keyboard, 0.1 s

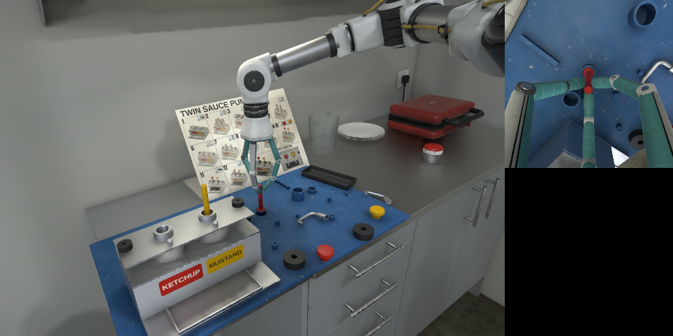R -3 430 772, 0 100 0, 68 0 -74, 10, tips 0 -12 200, 9 5 200, -10 6 200. Base. Camera 525, -2 43 90, 100 6 0

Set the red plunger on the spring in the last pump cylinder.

> x10 thumb 0 5 -2 index -4 -2 -2 middle 6 -3 -2
